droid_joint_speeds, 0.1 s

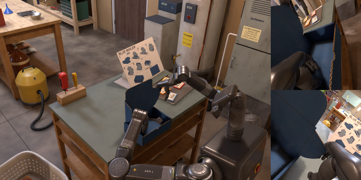R joints 82 37 -44 98 59 -93 36, 584 -179 989, 0 11 -99, 98 18 2, 50, tips 15 14 124, 21 79 125, 4 79 125, -13 80 122, -28 82 110. L joints 83 32 -68 101 74 -70 9, 521 33 877, 0 1 -100, -57 82 1, 25, tips 15 -26 124, 21 -65 125, 4 -66 125, -13 -67 122, -28 -69 109. Torso joints 192. Base. Camera -187 827 1874, 59 -59 -55, -70 -71 2

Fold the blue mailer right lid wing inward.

[-0.07, 0.04, 0.03, 0.23, 0.05, -0.04, 0.08, 0.48, 0.000, 0.000, 0.000, 0.000, 0.000, 0.000, 0.000, 0.000, 0.000, 0.000, 0.000, 0.000, 0.000, 0.000, 0.000, 0.00, 0.00, 0.00, 0.00, 0.00, 0.00, 0.00, 0.75, 0.000, 0.000, 0.000, 0.000, 0.000, 0.000, 0.000, 0.000, 0.000, 0.000, 0.000, 0.000, 0.000, 0.000, 0.000, 0.000, 0.000, 0.000, 0.00]
